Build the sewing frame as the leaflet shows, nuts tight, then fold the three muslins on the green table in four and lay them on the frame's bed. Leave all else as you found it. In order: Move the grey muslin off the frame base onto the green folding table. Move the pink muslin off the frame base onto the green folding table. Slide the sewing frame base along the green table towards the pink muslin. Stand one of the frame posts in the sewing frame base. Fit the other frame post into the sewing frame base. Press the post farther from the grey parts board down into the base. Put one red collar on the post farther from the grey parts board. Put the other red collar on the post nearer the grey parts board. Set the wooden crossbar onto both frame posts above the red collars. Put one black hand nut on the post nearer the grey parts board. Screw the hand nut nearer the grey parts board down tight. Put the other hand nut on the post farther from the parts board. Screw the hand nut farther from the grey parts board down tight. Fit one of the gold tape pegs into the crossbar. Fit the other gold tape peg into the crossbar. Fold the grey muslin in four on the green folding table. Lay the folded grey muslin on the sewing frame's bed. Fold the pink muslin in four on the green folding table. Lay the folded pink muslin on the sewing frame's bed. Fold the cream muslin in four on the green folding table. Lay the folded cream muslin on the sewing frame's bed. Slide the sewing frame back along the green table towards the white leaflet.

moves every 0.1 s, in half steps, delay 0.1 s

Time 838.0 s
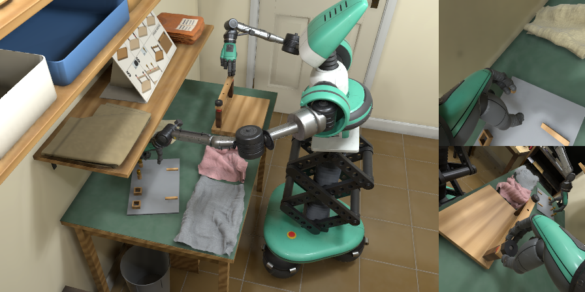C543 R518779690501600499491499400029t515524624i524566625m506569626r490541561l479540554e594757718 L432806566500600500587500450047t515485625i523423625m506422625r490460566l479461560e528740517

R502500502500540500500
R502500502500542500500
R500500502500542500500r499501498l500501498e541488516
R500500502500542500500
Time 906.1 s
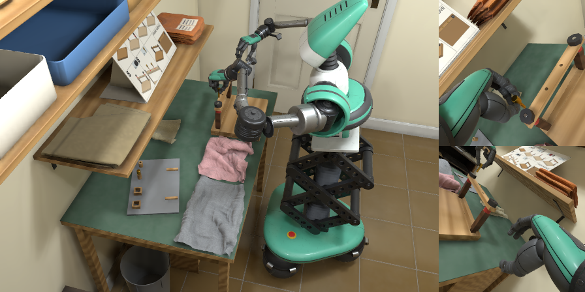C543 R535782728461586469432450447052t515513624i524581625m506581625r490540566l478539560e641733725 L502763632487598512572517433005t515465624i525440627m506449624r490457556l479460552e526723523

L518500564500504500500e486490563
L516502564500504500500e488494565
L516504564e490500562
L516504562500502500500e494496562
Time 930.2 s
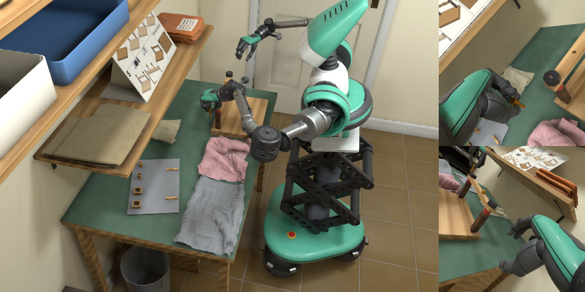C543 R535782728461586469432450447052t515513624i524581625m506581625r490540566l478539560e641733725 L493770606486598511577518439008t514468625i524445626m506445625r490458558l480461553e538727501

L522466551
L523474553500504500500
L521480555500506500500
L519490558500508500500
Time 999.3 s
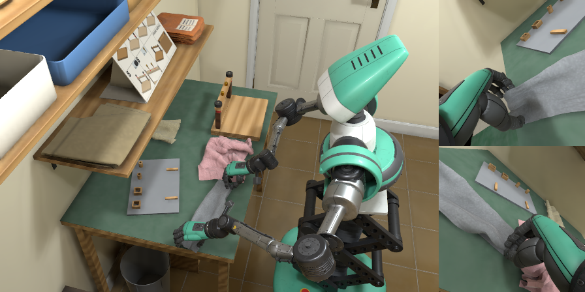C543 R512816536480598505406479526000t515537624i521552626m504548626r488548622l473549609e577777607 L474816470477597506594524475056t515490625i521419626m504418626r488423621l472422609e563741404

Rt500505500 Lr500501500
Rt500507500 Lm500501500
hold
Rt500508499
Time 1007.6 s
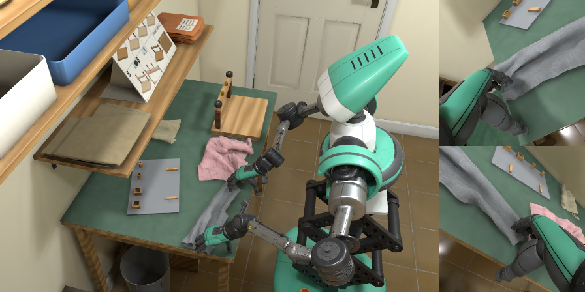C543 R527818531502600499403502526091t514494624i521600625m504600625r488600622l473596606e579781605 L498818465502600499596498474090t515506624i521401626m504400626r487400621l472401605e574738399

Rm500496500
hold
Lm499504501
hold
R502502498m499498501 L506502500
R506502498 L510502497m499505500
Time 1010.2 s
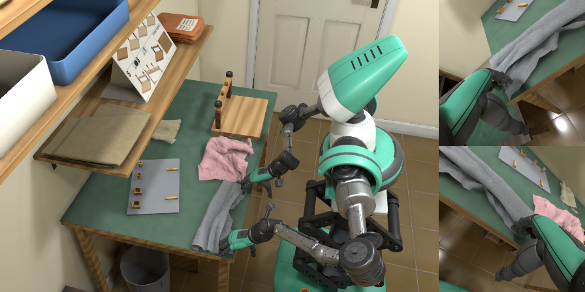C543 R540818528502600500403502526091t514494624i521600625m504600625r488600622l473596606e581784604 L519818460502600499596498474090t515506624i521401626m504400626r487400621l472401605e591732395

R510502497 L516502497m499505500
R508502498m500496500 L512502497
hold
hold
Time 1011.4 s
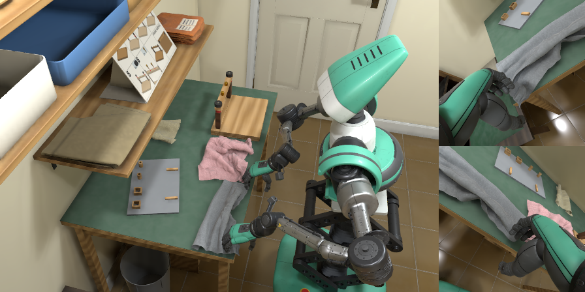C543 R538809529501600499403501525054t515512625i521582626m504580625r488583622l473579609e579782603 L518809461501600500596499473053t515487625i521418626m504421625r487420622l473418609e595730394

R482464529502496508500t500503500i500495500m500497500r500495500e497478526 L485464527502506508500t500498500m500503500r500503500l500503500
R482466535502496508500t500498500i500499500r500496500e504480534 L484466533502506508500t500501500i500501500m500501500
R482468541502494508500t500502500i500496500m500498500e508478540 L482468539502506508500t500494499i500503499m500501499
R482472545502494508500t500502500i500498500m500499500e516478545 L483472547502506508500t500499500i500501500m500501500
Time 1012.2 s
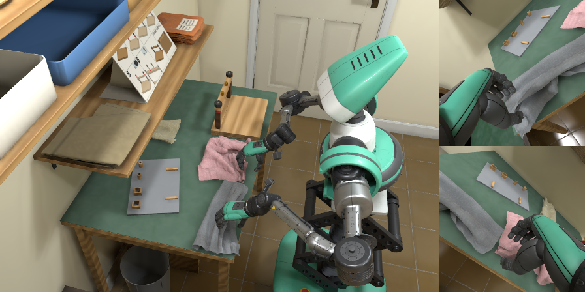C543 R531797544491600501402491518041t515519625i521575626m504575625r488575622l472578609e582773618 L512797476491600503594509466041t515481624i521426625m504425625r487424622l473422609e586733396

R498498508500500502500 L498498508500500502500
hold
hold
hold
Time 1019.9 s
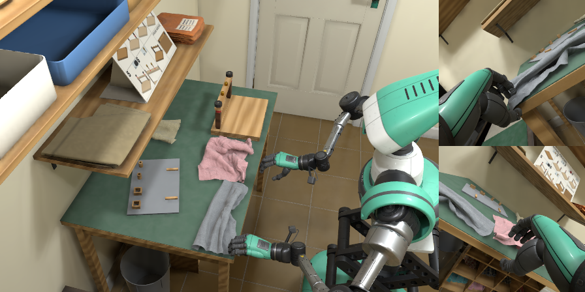C543 R552807544446583514420444522046t515516625i521578626m504578625r488578622l472580609e643765603 L517819463436575517572567480029t515475624i521431625m504431625r487431622l473428609e581758376

hold
L500500500
L499494496
L499490494
L499488496
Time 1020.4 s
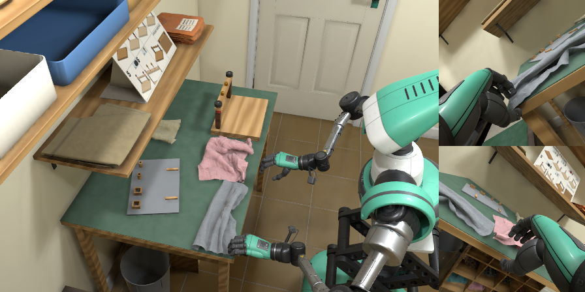C543 R552807544446583514420444522046t515516625i521578626m504578625r488578622l472580609e643765603 L517819462436575517572567480029t515475624i521431625m504431625r487431622l473428609e581757376

L500488498
L500486498
L498486498
L498490500
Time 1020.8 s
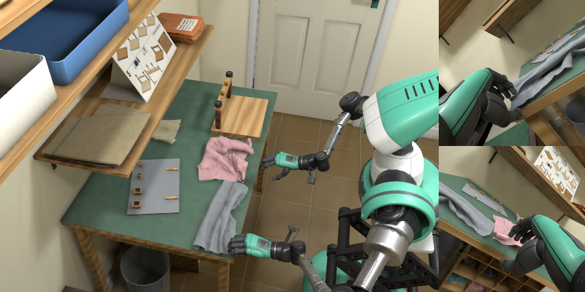C543 R552807544446583514420444522046t515516625i521578626m504578625r488578622l472580609e643765603 L517816462436575517572567480029t515475624i521431625m504431625r487431622l473428609e582756374

hold
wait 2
L500500500t500495500i500504500m500505500r500505500l500505500
L500502500
Li500504500m500505500r500505500l500505500
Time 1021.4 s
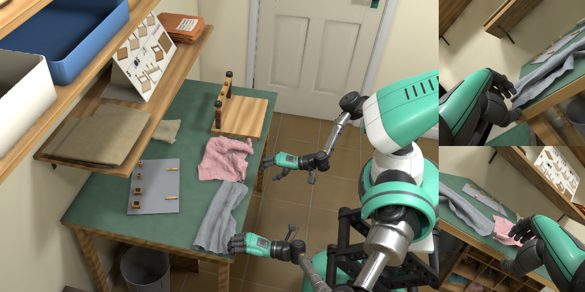C543 R552807544446583514420444522046t515516625i521578626m504578625r488578622l472580609e643765603 L516815462436575517572567480027t515475624i521432625m504432625r487432622l473429609e582756374

Lt500496500i500504500m500505500r500505500l500505500
Lt500496500i500504500m500505500r500505500l500505500
Li500504500m500505500r500505500l500505500
Lt500496500i500504500m500505500r500505500l500506500
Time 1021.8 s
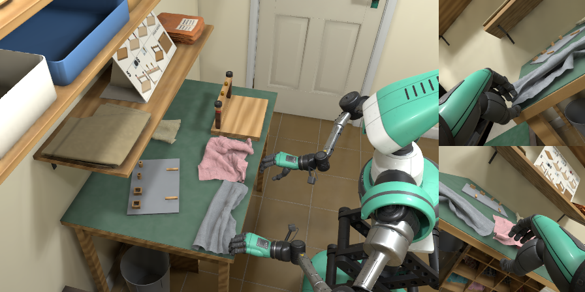C543 R552807544446583514420444522046t515516625i521578626m504578625r488578622l472580609e643765603 L516816462436575517572567480015t515469624i521437625m504439625r487438622l472436609e582756374

Lt500496500i500504500m500505500r500505500l500506500
Lt500496500i500504500m500505500r500505500l500506500
Lt500496500i500505500m500505500r500505500l500506500
Lt500496500i500505500m500505500r500505500l500506500
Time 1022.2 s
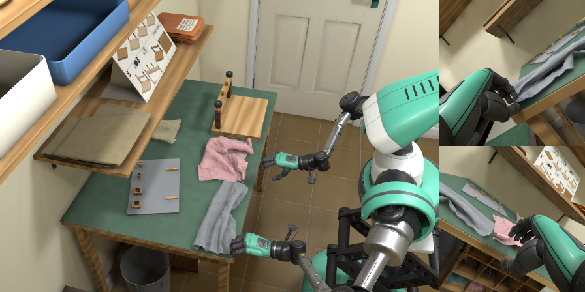C543 R552807544446583514420444522046t515516625i521578626m504578625r488578622l472580609e643765603 L516816462436575517572567480005t515464624i521442625m504445625r487445622l472443610e582756374

Lt500496500i500505500m500505500r500506500l500506500
Lt500495500i500505500m500505500r500506500
Lt500495500i500505500
Lt500494500i500506499
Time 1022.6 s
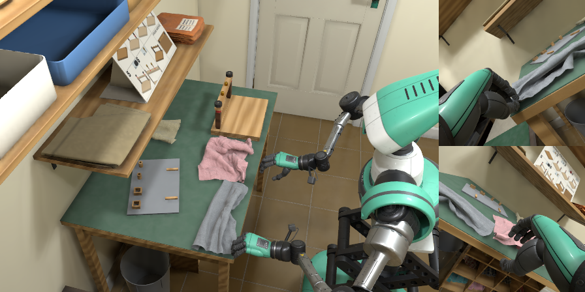C543 R552807544446583514420444522046t515516625i521578626m504578625r488578622l472580609e643765603 L516816462436575517572567480000t515461625i521447626m504451626r487451622l472450610e582756374

Lt500492499i500506498
L498498500t500492497m500503498
L498492502t501486494i499510496m501505497
L496486503t502480491i498513495m501507496
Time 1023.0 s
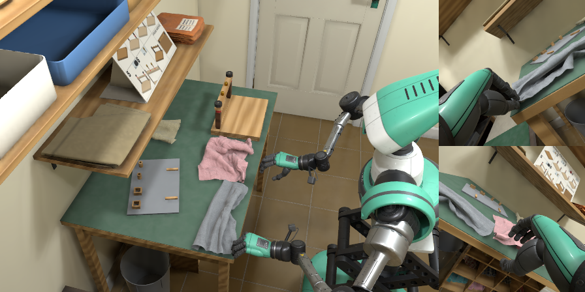C543 R552807544446583514420444522046t515516625i521578626m504578625r488578622l472580609e643765603 L516815462436575517572567480000t515460626i522448626m504451626r487453622l472451610e582756374

L495476505t502479492
L491468510
L492462512
L492462512
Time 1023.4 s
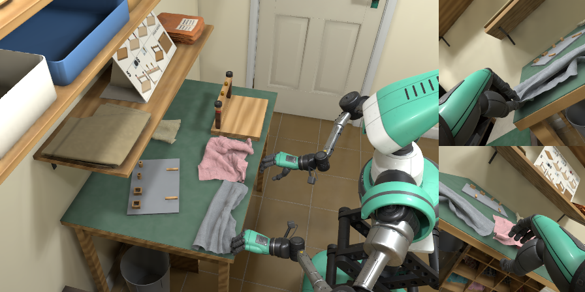C543 R552807544446583514420444522046t515516625i521578626m504578625r488578622l472580609e643765603 L515811463436575517572567480000t513458625i521450626m504452626r487453622l472451610e582754374

L491462510
L492462512500500502500e492486501
L494462511
L494462511
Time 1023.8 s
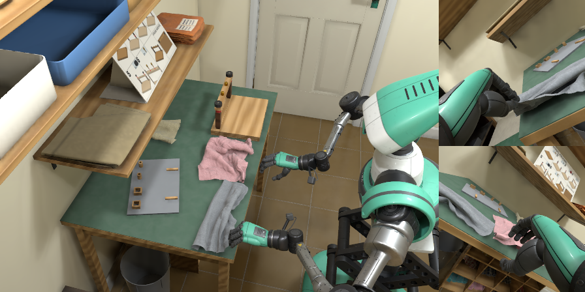C543 R552806544446583514420444522046t515516625i521578626m504578625r488578622l472580609e643765603 L513803465436574517572567481000t513458624i521450625m504452626r487453622l472451610e581752374

L491462510
L492462512
L492462514
L494462513
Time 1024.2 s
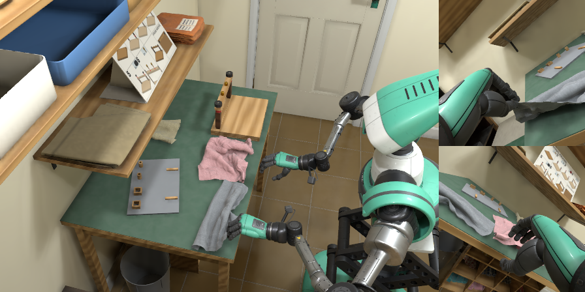C543 R552807544446583514420444522046t515516625i521578626m504578625r488578622l472580609e643765603 L512796468435574517572567481000t513458624i521450625m504452626r487453622l472451610e580750374

L494462511
L494460511
L494462511
L494466513
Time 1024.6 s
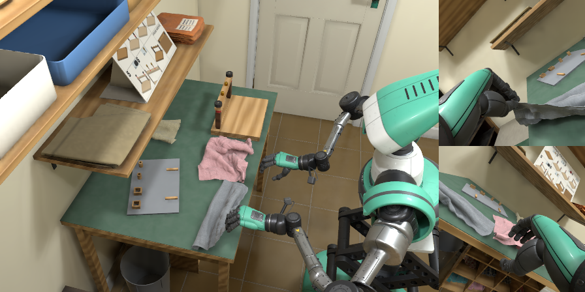C543 R552807544446583514420444522046t515516625i521578626m504578625r488578622l472580609e643765603 L510788470435574517572567481000t513458624i521450625m504452626r487453622l472451610e579749375

L496472511
L497480507
L498488502
hold
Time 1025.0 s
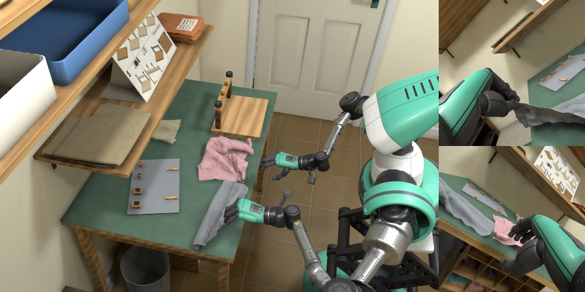C543 R552807544446583514420444522046t515516625i521578626m504578625r488578622l472580609e643765603 L509782472436574517572567480000t513458624i521450625m504452626r487453622l472451610e577748376

hold
hold
hold
hold
L498494500
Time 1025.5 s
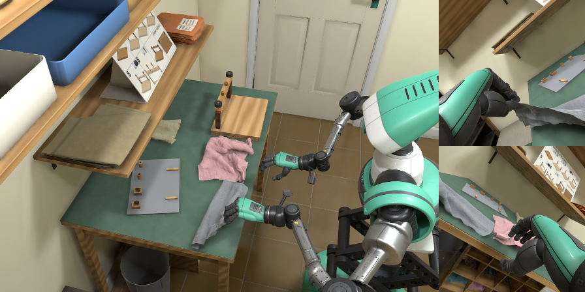C543 R552807544446583514420444522046t515516625i521578626m504578625r488578622l472580609e643765603 L509782472435574518572567480000t513458624i521450625m504452626r487453622l472451610e577748376

L496486503e494490503
L495476505
L493468507
L491462508
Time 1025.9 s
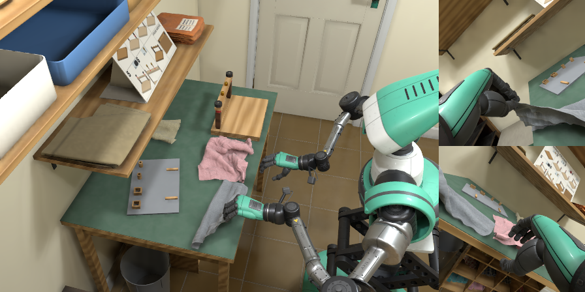C543 R552807544446583514420444522046t515516625i521578626m504578625r488578622l472580609e643765603 L508778473435574518572567480000t513458624i521450625m504452626r487453622l472451610e577746376

L491456508
L491454510
L492456512
L490458512
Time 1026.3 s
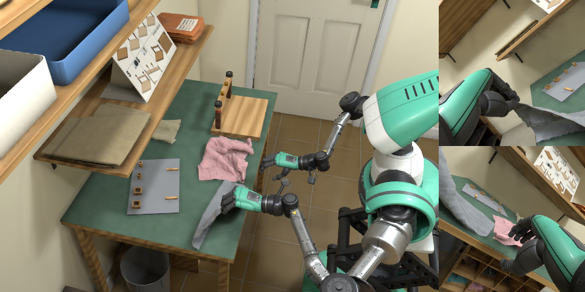C543 R552806544446583514420444522046t515516625i521578626m504578625r488578622l472580609e643765603 L506770475436574518572567480000t513458624i521450625m504452626r487453622l472451610e575744377

L490456512
L491456510
L491456510e488480512
L492456512
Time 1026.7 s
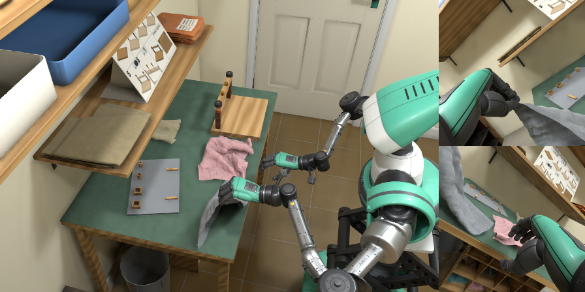C543 R552807544446583514420444522046t515516625i521578626m504578625r488578622l472580609e643765603 L504761477436575518572567480000t513458624i521450625m504452626r487453622l472451610e573742379

L494456513
L494458513500502502500
L494458513
L494456513501504504500
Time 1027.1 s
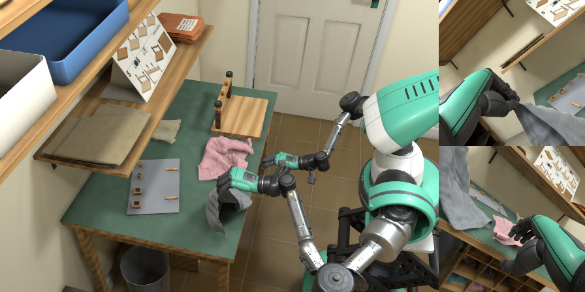C543 R552807544446583514420444522046t515516625i521578626m504578625r488578622l472580609e643765603 L503752480435574518571567480000t513458624i521450625m504452626r487453622l472451610e570739381

L494456513501504504500
L494458513503506504500
L494458515
L494458515500504502500
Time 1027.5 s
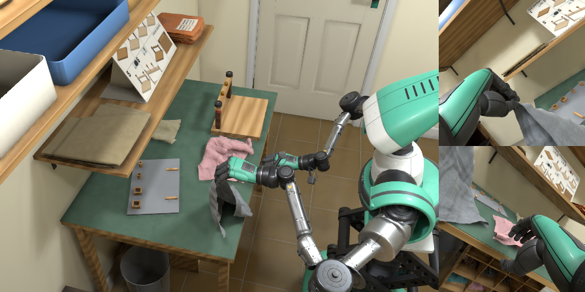C543 R552807544446583514420444522046t515516625i521578626m504578625r488578622l472580609e643765603 L501743483434572521569569478000t513458624i521451625m504452626r487453622l472451610e569737383

L497458517500506502500e491482510
L496460515501506504500e493482509
L498466514
L498474511500502502500
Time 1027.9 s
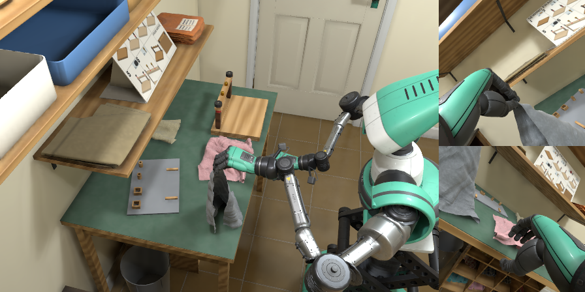C543 R552807544446583514420444522046t515516625i521578626m504578625r488578622l472580609e643765603 L501735486434571523567570476000t513458624i521451625m504452626r487453622l472451610e567734385

L499482506500502502500
L499490504
hold
L500498500
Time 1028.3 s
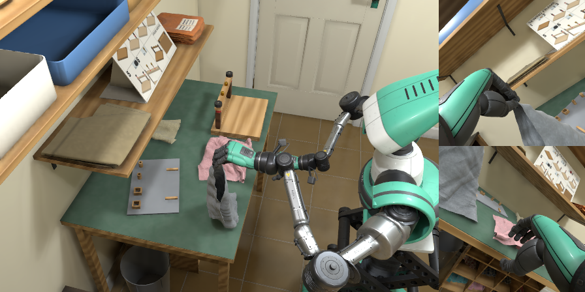C543 R552807544446583514420444522046t515516625i521578626m504578625r488578622l472580609e643765603 L500732488434571524566571475000t513458624i521451625m504452626r487453622l472451610e566732386

hold
hold
hold
hold
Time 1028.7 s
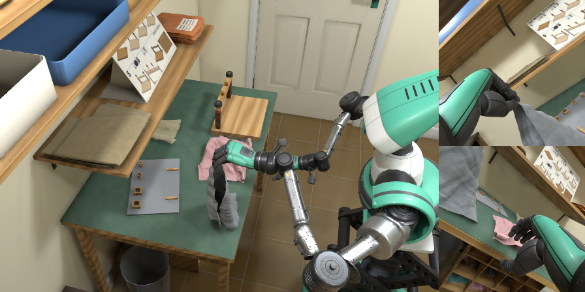C543 R552807544446583514420444522046t515516625i521578626m504578625r488578622l472580609e643765603 L500732488433571524566571475000t513458624i521451625m504452626r487453622l472451610e566732386

hold
hold
hold
hold
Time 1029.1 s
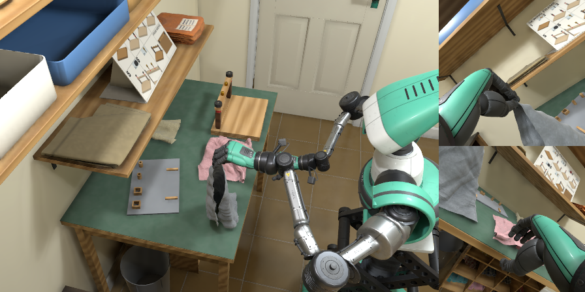C543 R552807544446583514420444522046t515516625i521578626m504578625r488578622l472580609e643765603 L500732488433571524566571475000t513458624i521451625m504452626r487453622l472451610e566732386

hold
hold
hold
hold
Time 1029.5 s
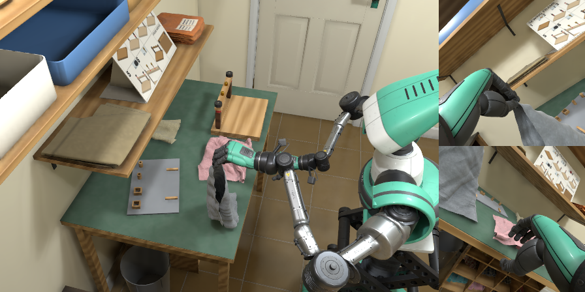C543 R552807544446583514420444522046t515516625i521578626m504578625r488578622l472580609e643765603 L500732488433571524566571475000t513458624i521451625m504452626r487453622l472451610e566732386

hold
hold
hold
hold
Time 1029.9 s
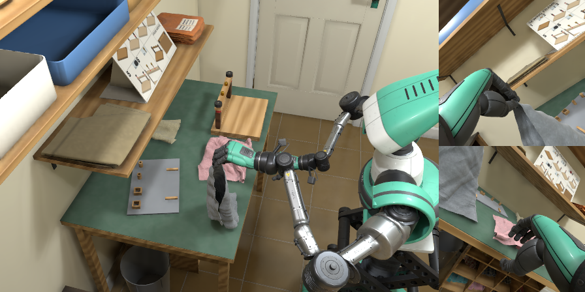C543 R552807544446583514420444522046t515516625i521578626m504578625r488578622l472580609e643765603 L500732488433571524566571475000t513458624i521451625m504452626r487453622l472451610e566732386

hold
hold
hold
hold
R499500494500500502500t500504500i500496500m500496500r500496500l500498500 L506496501500500498500
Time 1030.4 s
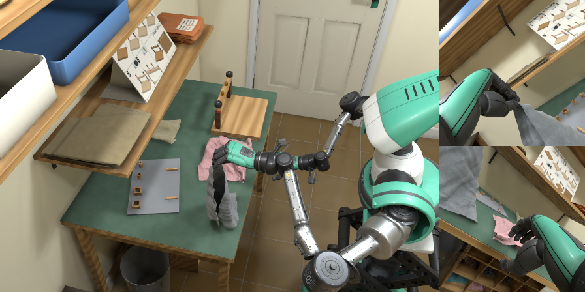C543 R552807544446583514420444522046t515516625i521578626m504578625r488578622l472580609e643765603 L500732488433571524566571475000t513458624i521451625m504452626r487453622l472451610e566732386

R498502488t500506500i500495500m500495500r500495500l500496500 L513494502499500496500
R496504478501500504500t500506500i500495500m500495500r500495500 L521490503499500496500
R495506472t500502500i500498500m500498500r500495500l500496500 L525490502499500494500
R497506468503502504500t500504499i500497499m500499499l500496500e473522484 L529490503497500492500
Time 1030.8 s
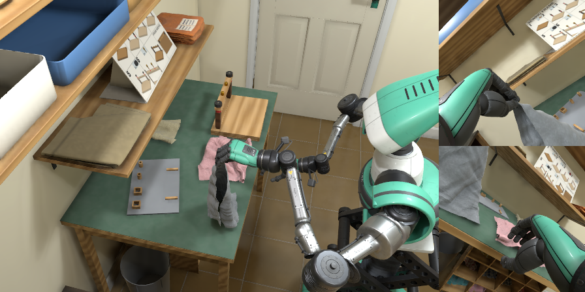C543 R551807541444582515421443521036t515521625i521573626m504573625r488573622l472576609e642767601 L503730488435572524568569475000t513458624i521451625m504452626r487453622l472451610e566732387

R497506468503500504500t500502500i500497500m500498500l500499500 L531492503497500492500
R496506466501500506500t500503500i500498500m500499500l500498500 L531494503497500492500
R496510466501500506500t500506499i500497500m500498500 L531496503497500492500
R496510466501500506500t500501500i500499500m501500500 L531496505497500492500
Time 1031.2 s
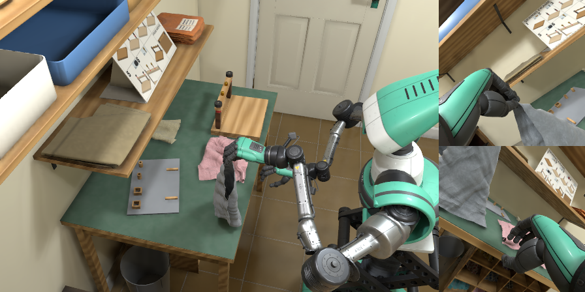C543 R550809534442580516423440521031t515524624i521570625m504571625r488570622l472573609e637772597 L510729489439576522572565474000t513458624i521451625m504452626r487453622l472451610e565730387

R497508468t500499500i500501500m500499500 L529498505497500492500
R496508466501500504500i500501500 L531502505497500492500e498488502
R498510466501500506500t500498500 L533506504499500492500e500488500
R498510466 L535512504499500494500
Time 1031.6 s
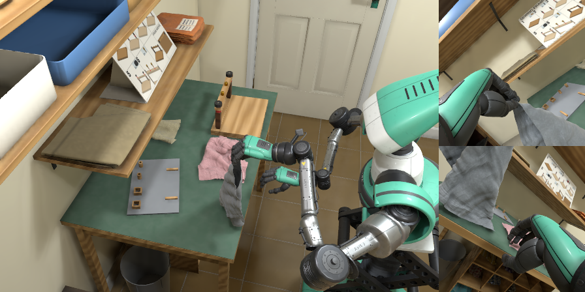C543 R549810527439578516425437521030t515525624i521570625m504571625r488570622l472572609e633778592 L516730489443580521575560472000t513458624i521451625m504452626r487453622l472451610e565728388

R499510468501500504500 L533516503497500494500
R497510468 L525518504497500494500
R497512468503500504500 L517520505499500494500
R499512468 L509524507499500496500
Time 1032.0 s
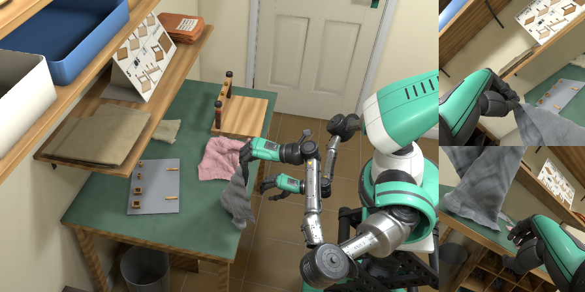C543 R549813520437576517427435520031t515524624i521570625m504570625r488570622l472572609e630782587 L522733490447582520577557472000t513457624i521451625m504452626r487453622l472451610e564727389

R499512468500500502500e482516475 L503524506
R499512468 L499526506
R497512472500500502500 L497528507
R500510478500500502500 L497524505
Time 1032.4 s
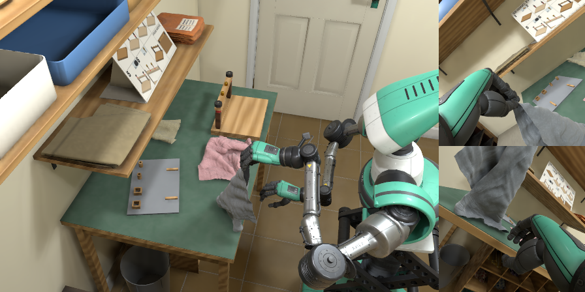C543 R548815514436575517428434520031t515524624i521570625m504570625r488570622l472572609e627786581 L523738491447583519578556472000t513457624i521451625m504452626r487453622l472451610e564729390

R502506486 L496516503
R501502492 L498508502
hold
hold
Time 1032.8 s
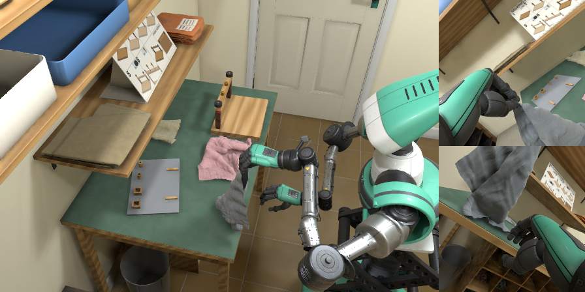C543 R548817511436575518428433520031t515524624i521570625m504570625r488570622l472572609e626788578 L522742492447583519578556471000t513457624i521451625m504452626r487453622l472451610e563731390

hold
hold
hold
hold
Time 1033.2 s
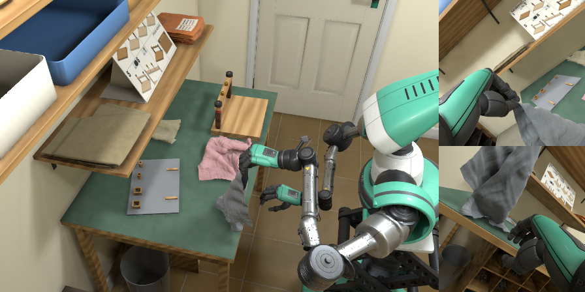C543 R548817511436575517428433520031t515524624i521570625m504570625r488570622l472572609e626788578 L522742492447583519578556471000t513457624i521451625m504452626r487453622l472451610e563731390

hold
hold
hold
hold
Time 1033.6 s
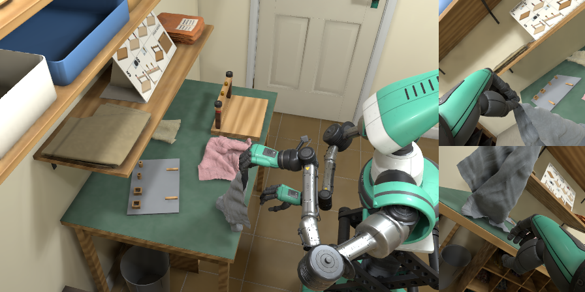C543 R548817511436575517428433520031t515524624i521570625m504570625r488570622l472572609e626788578 L522742492447583519578556471000t513457624i521451625m504452626r487453622l472451610e563731390

L500492500
L500484500
L502472500
L504466499
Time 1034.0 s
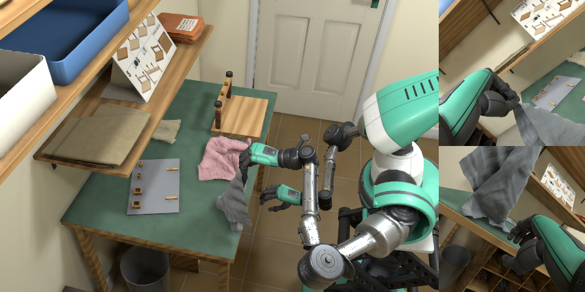C543 R548817511436575518428433520031t515524624i521570625m504570625r488570622l472572609e626788578 L522739492448583519578556471000t513457624i521451625m504452626r487453622l472451610e563731390

L504462501e499478506
L504460501e499476506
L506464501
L509472503
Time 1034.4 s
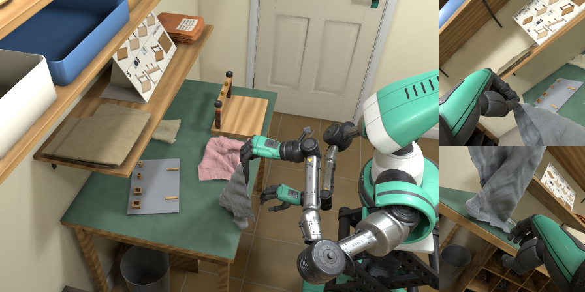C543 R548817511436575517428433520031t515524624i521570625m504570625r488570622l472572609e626788578 L523732492447583519578556471000t513457624i521451625m504452626r487453622l472451610e563727391

L509478503
L511486502
L518492499499500496500
L526498498497500494500
